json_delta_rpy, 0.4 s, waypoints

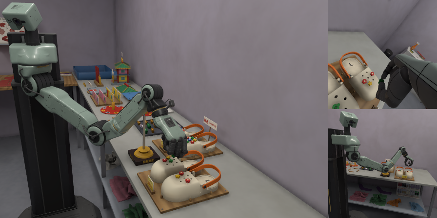R 661 460 173, 0 0 -100, 97 26 0, 3, tips 22 39 129, 24 69 131, 8 54 77, -13 50 69. Base. Camera 1424 42 667, -85 41 -33, 42 91 4

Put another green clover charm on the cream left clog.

{"arm": {"position": {"x": -0.2, "y": -0.4, "z": -50.1}, "grip": 0.00, "thumb": {"thumb_x": 1.0, "thumb_y": 4.3, "thumb_z": -2.1}, "index": {"index_x": 0.7, "index_y": -4.4, "index_z": -2.0}, "middle": {"middle_x": 0.0, "middle_y": -0.5, "middle_z": 0.6}, "ring": {"ring_x": 0.0, "ring_y": 0.0, "ring_z": -0.1}}}
